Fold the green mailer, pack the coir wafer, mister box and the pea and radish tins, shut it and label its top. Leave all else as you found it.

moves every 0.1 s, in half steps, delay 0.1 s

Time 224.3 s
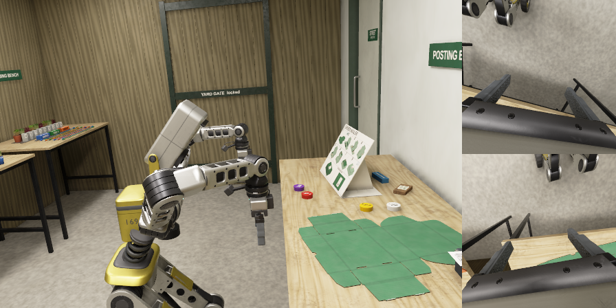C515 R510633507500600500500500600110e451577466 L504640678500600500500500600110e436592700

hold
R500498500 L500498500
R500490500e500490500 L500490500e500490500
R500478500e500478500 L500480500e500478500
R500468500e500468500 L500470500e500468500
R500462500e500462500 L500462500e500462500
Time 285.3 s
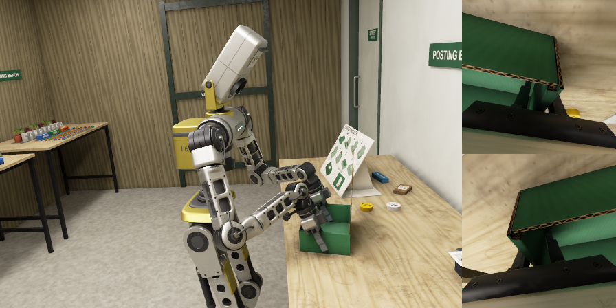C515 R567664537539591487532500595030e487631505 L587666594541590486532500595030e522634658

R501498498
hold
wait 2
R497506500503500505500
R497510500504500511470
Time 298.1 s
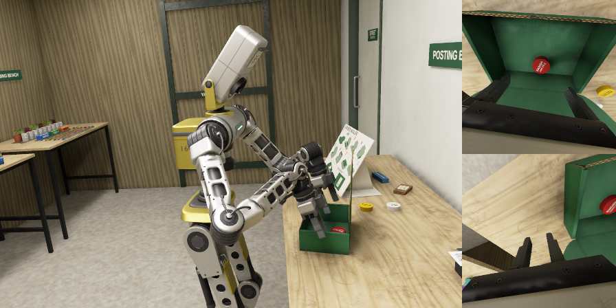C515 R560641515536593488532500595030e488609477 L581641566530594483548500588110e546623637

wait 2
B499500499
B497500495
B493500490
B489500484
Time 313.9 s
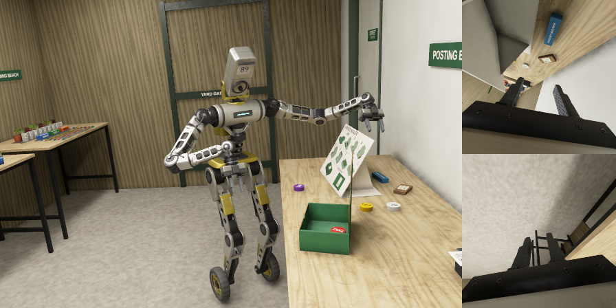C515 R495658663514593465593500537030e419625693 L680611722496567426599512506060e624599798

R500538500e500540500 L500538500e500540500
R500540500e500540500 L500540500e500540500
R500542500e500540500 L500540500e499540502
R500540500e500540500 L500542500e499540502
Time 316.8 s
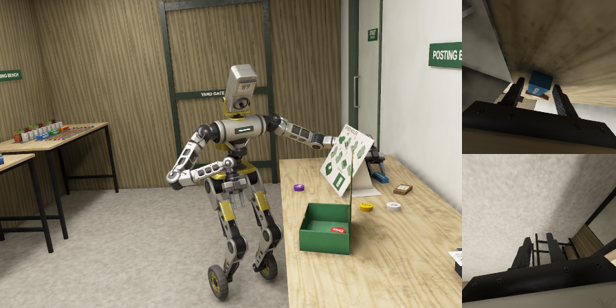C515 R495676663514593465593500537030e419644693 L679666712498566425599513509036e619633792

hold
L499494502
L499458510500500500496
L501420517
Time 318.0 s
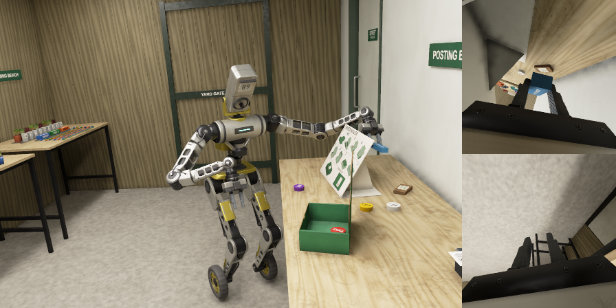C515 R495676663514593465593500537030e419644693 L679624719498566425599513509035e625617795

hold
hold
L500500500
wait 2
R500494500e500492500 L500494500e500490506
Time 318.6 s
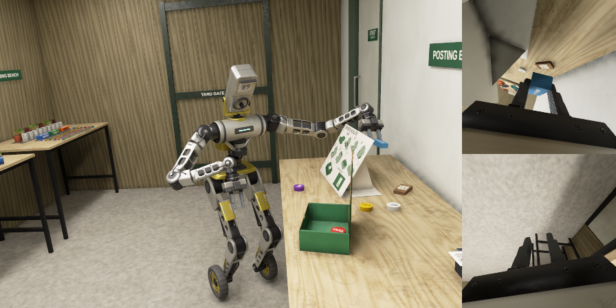C515 R495676663514593465593500537030e419644693 L679622719498566425599513509035e625617795

R500480500e500480500 L500480500e500478506
R500466500e500466500 L500466500e500466503
R500456500e500458500 L500456500e500458500
R500448500e501454498 L500446500e501452498
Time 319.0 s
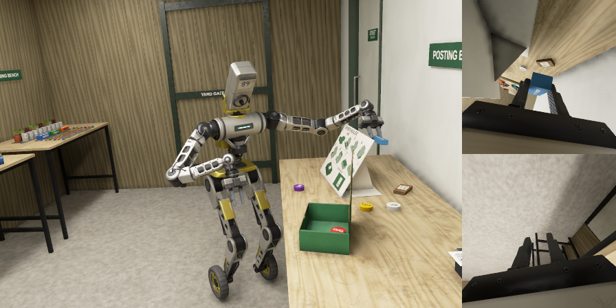C515 R495669663514593465593500537030e419638693 L679616719498566425599513509035e625610795

R500448500e501454498 L500448500e501452498
R500452500e501456498 L500454500e501454498
R500456500e501458498 L500458500e500458500
R500458500e500460500 L500458500e500460500
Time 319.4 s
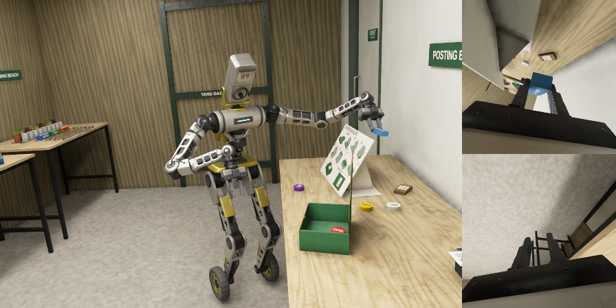C515 R495659663514593465593500537030e419628692 L679605719498566425599513509035e625600795

R500460500e500458500 L500458500e500460500
R500462500e500458500 L500458500e500460500
R498462499e499460502 L500462500e500460500
R500462500e499460502 L500462500e500460500
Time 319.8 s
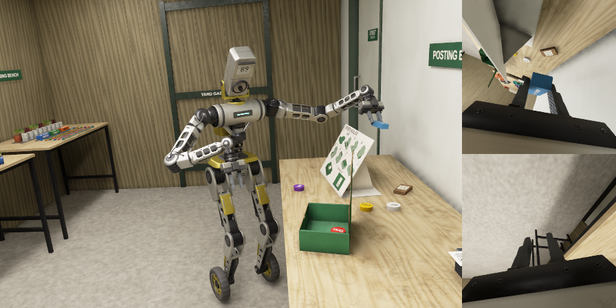C515 R495650663514593465593500537030e419620692 L679596719498566425599513509035e625591795

R500458500e500458500 L500458500e500458500
R500458500e500458500 L500458500e500458500
R500464500e499460502 L500466500e500462503
R500478500e497468503 L500478500e499470504
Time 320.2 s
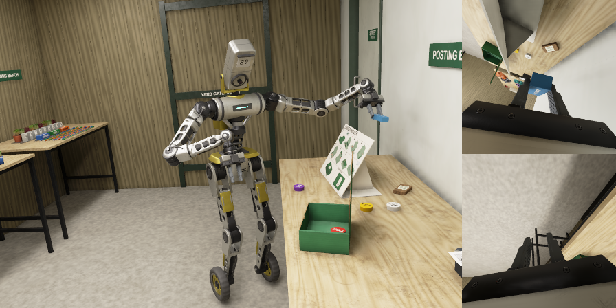C515 R495641663514593465593500537030e419611692 L679588719498566425599513509035e625583795

Re497484503
hold
hold
hold
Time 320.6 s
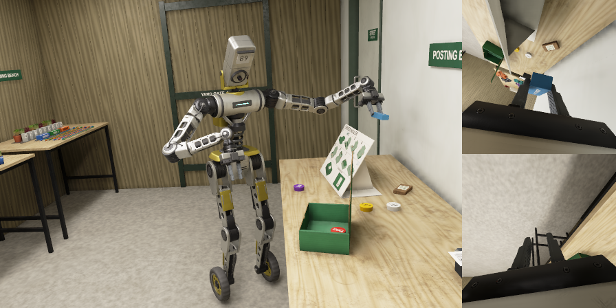C515 R495641663514593465593500537030e419609693 L679587719498566425599513509035e625581795

hold
L486488467507492501500
L473476436513482503500
L466470419516478503500
L466470422515478504500
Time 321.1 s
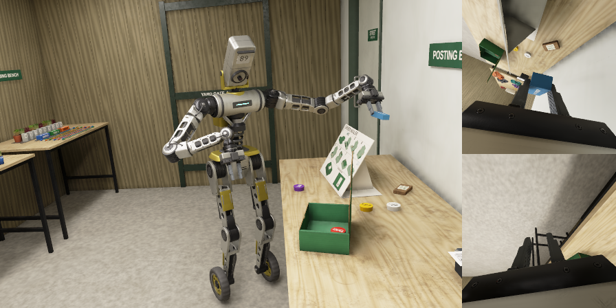C515 R495640663514593465593500537030e419609693 L675584710503571430597513518035e625579788

L465470424515478504500
L468472429513478503500
L480482455507486501500
L494494485503496500500
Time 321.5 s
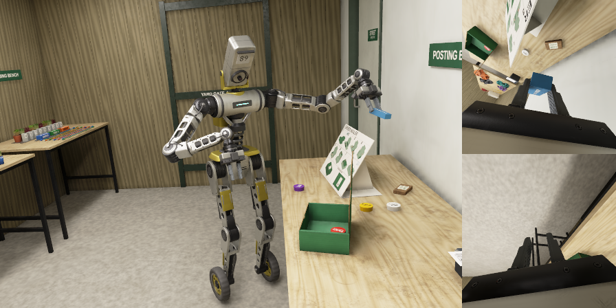C515 R495640663514593465593500537030e419609693 L668578695512578439593513534035e624575775

L502500501
hold
B499500500
B494500499
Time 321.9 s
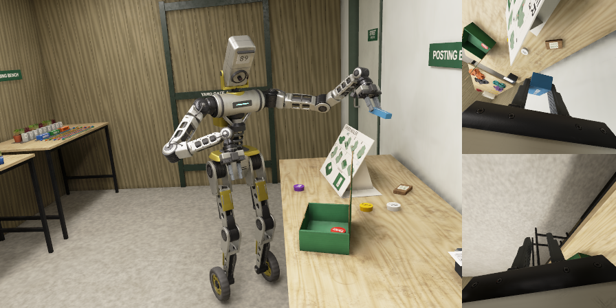C515 R495640663514593465593500537030e419609693 L668578694513578439593512535035e624575775

B485500498
B474500498
B464500497
B455500496
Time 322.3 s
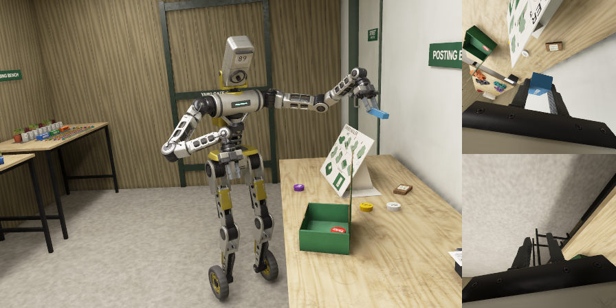C515 R491641670514593465593500537030e414609702 L664578700512579439593512535035e620575783

B447500495
B440500494
B436501494
B433501493
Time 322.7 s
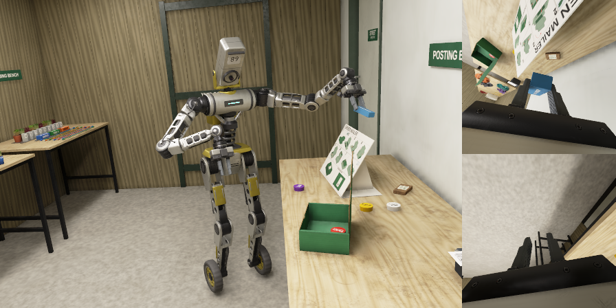C515 R479640691513593465594500535030e401609726 L652578719511578439594512533035e608575803

B432501493
B433500493
B436500494
B440500495
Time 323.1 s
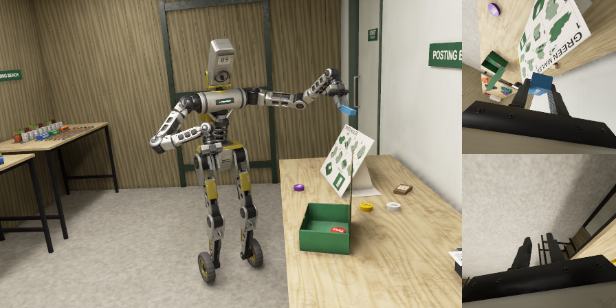C515 R464640718513593465594500533030e387609754 L638577742510578439594512531035e596575827

B446500495
B453500495
B461500496
B471500497
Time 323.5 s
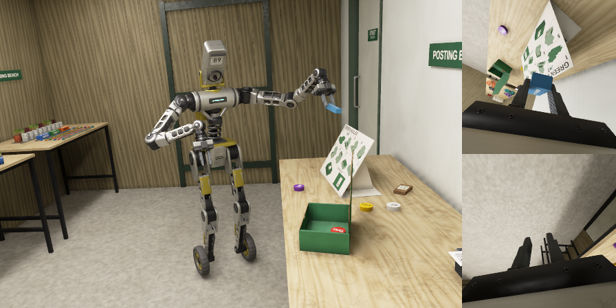C515 R453640738512593464595500532030e377609774 L627577760509578438595512530035e587575844

B482500498
B492500499
hold
hold
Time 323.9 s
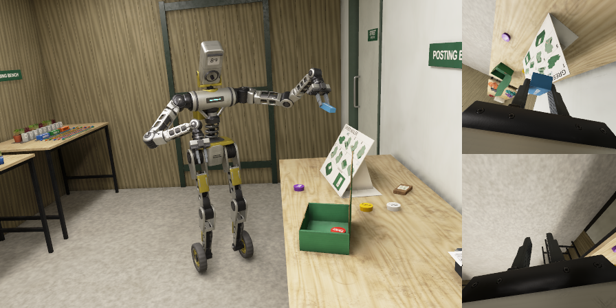C515 R450640745512593464595500532030e375609779 L624577766509578438595512529035e585575848

hold
hold
hold
B504500497
B511500491
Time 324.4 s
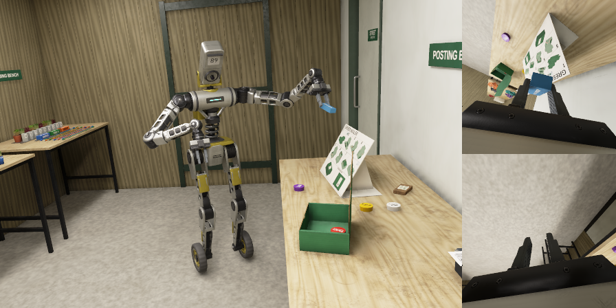C515 R450640744512593465595500531030e375609779 L624577765509578438595512529035e586575847

B519500483
B527499476
R498502499 L500502497 B535499470
B542499464
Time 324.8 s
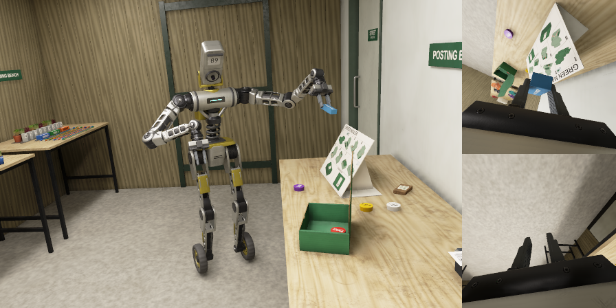C515 R447640737510593464597500526030e374609774 L622577748505578438596512524035e588575829

L500502494 B549498458
B554498453
R498500499 B559497449
B564497445
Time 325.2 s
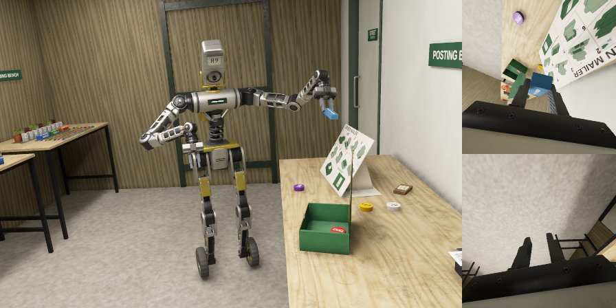C515 R438640719505593463599500513030e371609765 L613578706497578438599512511035e591575789

B567496442
B569496440
L497498500 B571496439
B571496438
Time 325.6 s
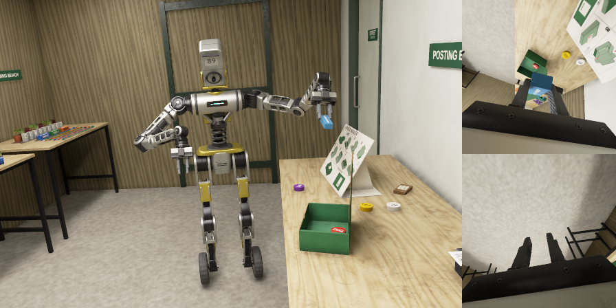C515 R423640697499593463600500496030e365608754 L594578654486578440599512494035e586575739

B571496439
B569496440
B567496442
B563497445
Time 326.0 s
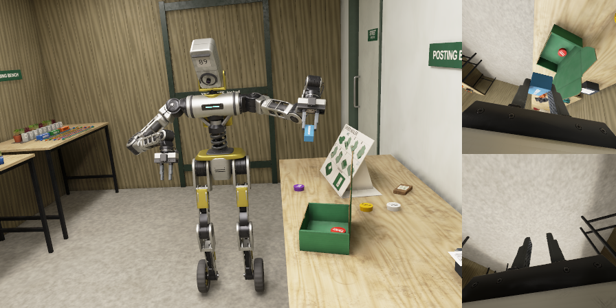C515 R404640677492593464597500478030e357608744 L563578604475579443596512476035e571575689

B559497449
B554498453
B548498458
B542499464
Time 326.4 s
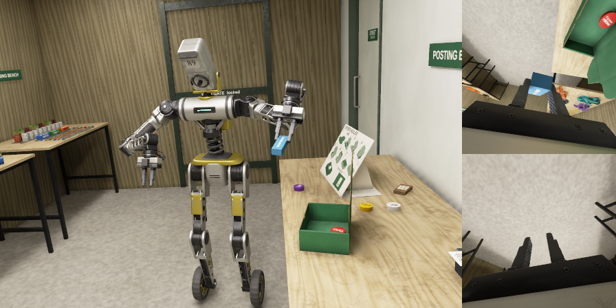C515 R385640664487593465593500463030e349608738 L532578567467579447591512461035e554575652

L503498503 B535499470
B527499476
B519499483
R502500501 L505498504 B511500491
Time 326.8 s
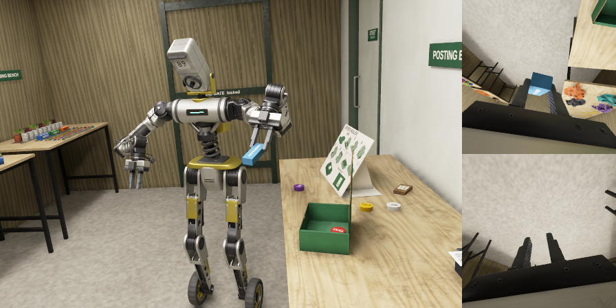C515 R374640657484593467590500455030e345608735 L512578549463579450588512454035e542575634

hold
hold
hold
hold
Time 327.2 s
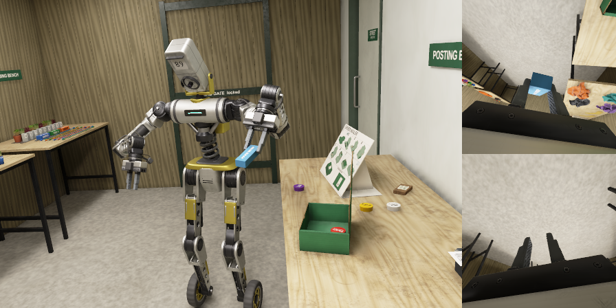C515 R373640657483593467589500455030e345609734 L511578547462578451587512453035e542575633

hold
hold
hold
B501500501
B504500506
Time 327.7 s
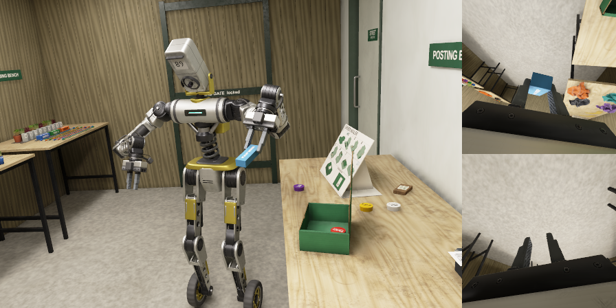C515 R373640657483593467589500455030e345609734 L510578547462578451587512453035e542575633

B511500515
B518500525
L503502497 B524501533
B530501541
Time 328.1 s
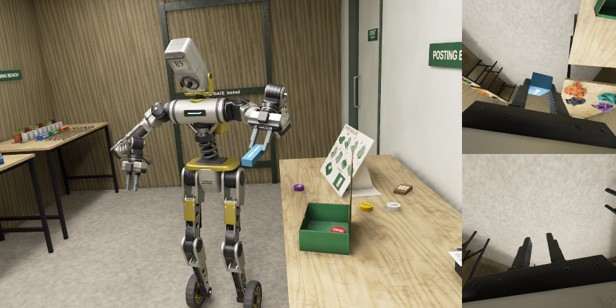C515 R375640647485593466591500459030e342609720 L518577545465578449590512458035e546575633

R501500498 B535502549
L501502498 B540502556
R503500497 L503502500 B545502562
B549503568
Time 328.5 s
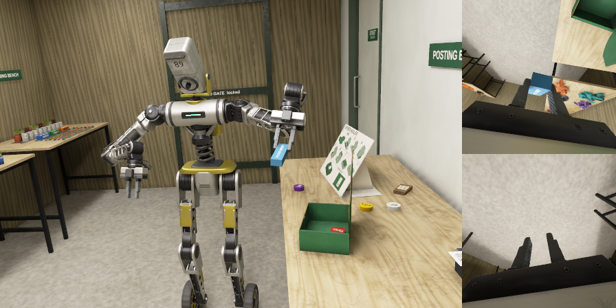C515 R384640620490593464597500474030e341609684 L541578541473578444595512472035e556575632

B552504573
B555504576
B557504579
L500500500 B559504581
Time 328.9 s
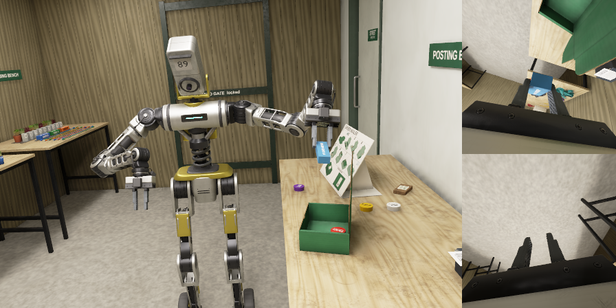C515 R404640583499593463600500496030e349609636 L575578542486578439599512494035e570575633

B560505583
B559505583
B558505581
B557504579
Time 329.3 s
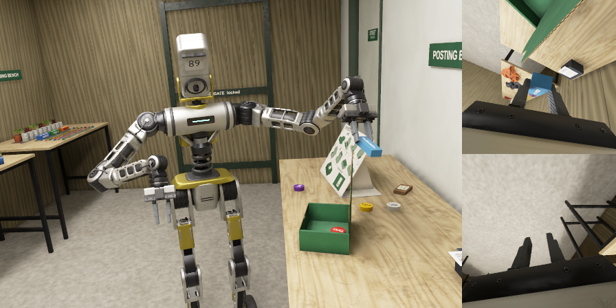C515 R436640549508593464598500521030e369609586 L612578551502578438598512518035e584575638

B555503577
B552503573
B549503568
B545503562
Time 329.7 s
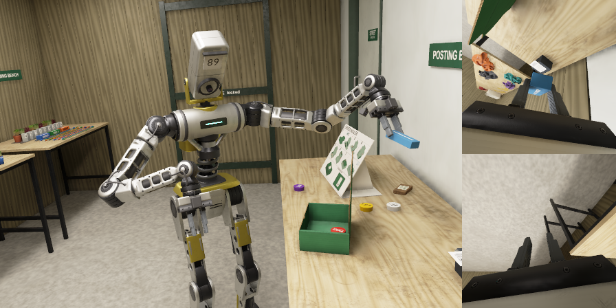C515 R471640526516593466591500542030e397609547 L642578567516578440591512540035e595575646

L500500500 B540502556
B535502548
B530501541
R497500500 L498498499 B524501533
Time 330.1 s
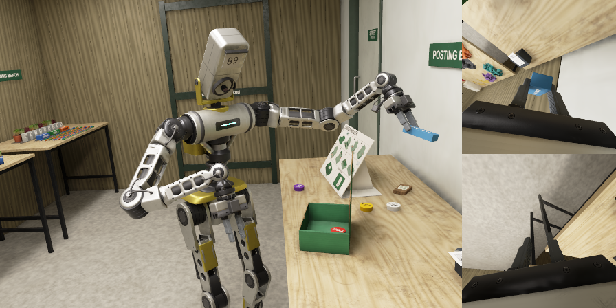C515 R499640514521593469583500556030e420609525 L661578582525578443583512554035e602575652

B517500525
B511500515
L497498497 B505500506
R497500500
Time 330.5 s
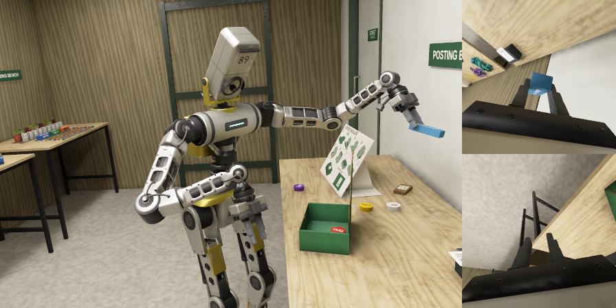C515 R511640511523593471579500561030e429609518 L668578589529578445580512559035e604575654

hold
hold
hold
hold
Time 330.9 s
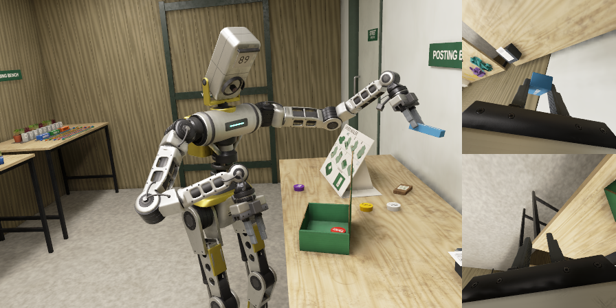C515 R510641511523593471579500561030e428609519 L668578589529578445580512559035e604575654

hold
Le501484517
Le501474530
Le501470530
Le498474527
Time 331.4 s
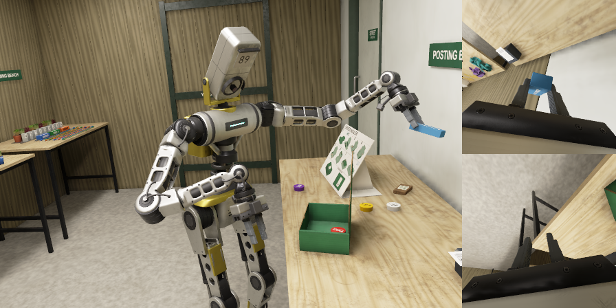C515 R510641511523593471579500561030e428609518 L668578589529579445580512559035e604571658

Le499472523
Le500472518
Re502500501 Le497472519
Re502500501 Le497472516
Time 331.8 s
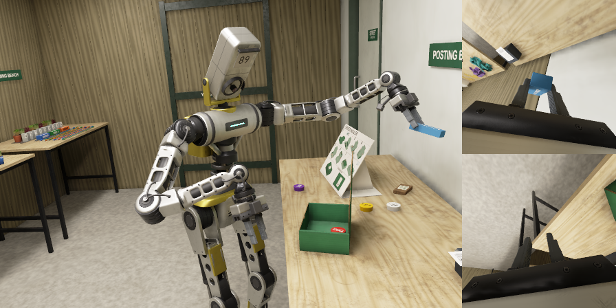C515 R510641511523593471579500561030e429609518 L668578588529578445580512559035e604565663

Le496472515
Le496472515
Le497474510
Le496476507
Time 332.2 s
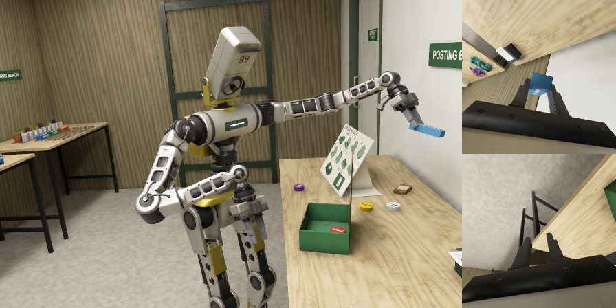C515 R510640511523593471579500561030e428608519 L668578588529578445580512559035e603559666

Le495476509
Le496472507
Le495472506
Le495472503
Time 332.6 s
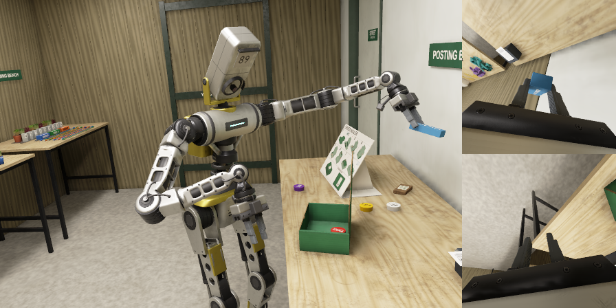C515 R510640511523593471579500561030e428609519 L668577589529578445580512559035e602553667

Le495476503
Le496476502
Le494474500
hold
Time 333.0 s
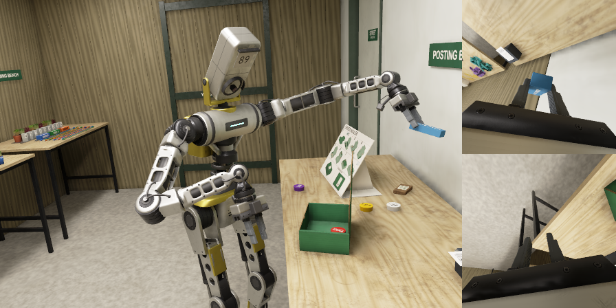C515 R510640511523593471579500561030e429609519 L668578589529578445580512559035e601548668

hold
hold
hold
L456486512502488501500
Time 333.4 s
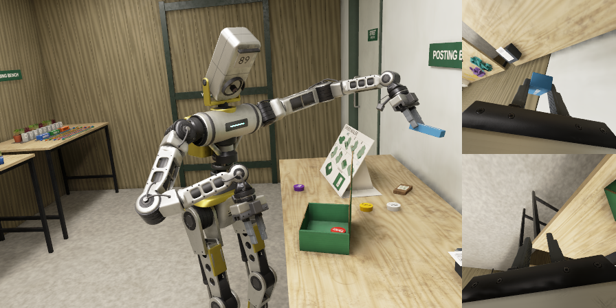C515 R510640511523593471579500561030e429609518 L668578589529578445580512559035e601547668

L413474526502478504500
L390472535506474505500
L383484537511476509500
L380500537518482515500
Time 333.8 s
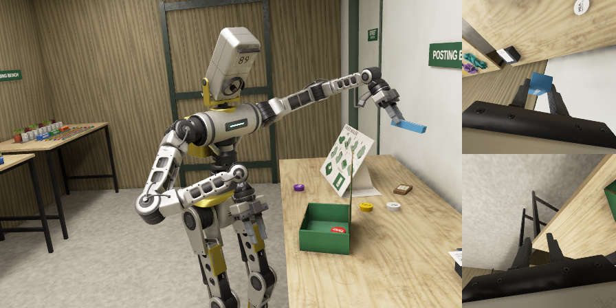C515 R510640511523593471579500561030e429609519 L647573595535582454568512572035e596549682

L377512541527488520500
L376522539532492524500e494488508
L374530535535496527500
L373538529535498527500
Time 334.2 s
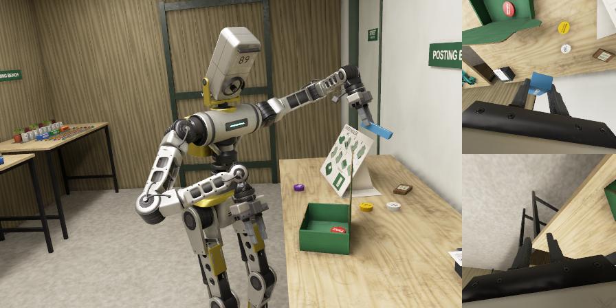C515 R510640511523593471579500561030e429609519 L620577604524594475561506579035e594547685

L374542520535500524500
L380550506529498519500
L387558494520494514500e509478468
L400572482512490507500e511478459
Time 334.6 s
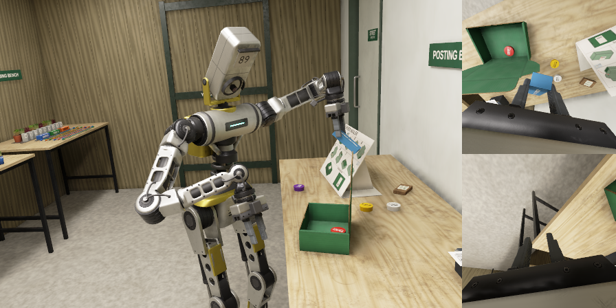C515 R510641511523593471579500561030e428609519 L595588606512599495559497581035e596544680

L415584468504488501500e515480445
L434596458498484493500e519486430
L447602451493482489500e523492417
L460608448488480487500e521502403
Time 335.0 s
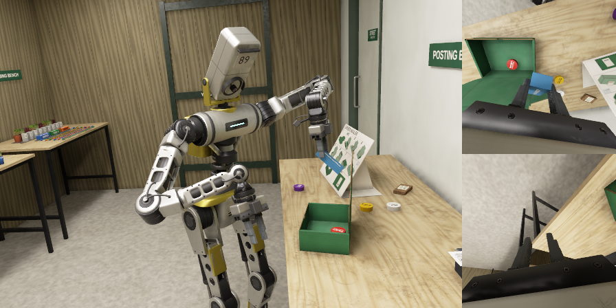C515 R510640511523593470579500561030e429609519 L580607598516599497549494587035e599540665

L468610447484480484500
L475610445484480482500
L478610445484480482500
L488602461489488488500
